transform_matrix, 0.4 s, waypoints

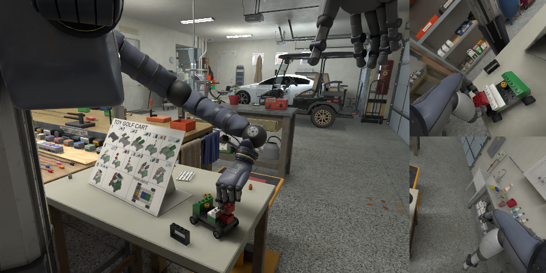R 442 -315 484, 0 0 -100, 100 0 0, 96, tips 15 -12 123, 21 106 124, 4 106 125, -13 107 122, -28 104 102. L 397 -48 86, 0 0 -100, 92 40 0, 15, tips 17 -24 124, 15 -65 125, 6 -45 63, -10 -43 56, -22 -42 51. Base. Camera 83 -595 458, 39 89 -25, 92 -40 1
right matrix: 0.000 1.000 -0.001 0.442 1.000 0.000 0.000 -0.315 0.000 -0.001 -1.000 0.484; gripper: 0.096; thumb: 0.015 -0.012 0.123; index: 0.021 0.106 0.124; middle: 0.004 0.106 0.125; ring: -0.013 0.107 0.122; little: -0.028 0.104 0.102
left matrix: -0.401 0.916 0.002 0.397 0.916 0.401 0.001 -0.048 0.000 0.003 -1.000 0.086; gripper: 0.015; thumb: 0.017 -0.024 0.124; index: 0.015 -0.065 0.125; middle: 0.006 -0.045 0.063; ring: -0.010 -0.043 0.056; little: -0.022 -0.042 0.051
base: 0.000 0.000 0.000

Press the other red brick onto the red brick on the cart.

right matrix: 0.000 1.000 0.000 0.442 1.000 0.000 0.001 -0.316 0.001 0.000 -1.000 0.484
left matrix: -0.366 0.931 0.000 0.396 0.931 0.366 -0.007 -0.046 -0.006 -0.002 -1.000 0.085; gripper: 0.000; thumb: 0.018 -0.050 0.116; index: 0.019 -0.041 0.116; ring: -0.011 -0.043 0.056; little: -0.022 -0.041 0.051
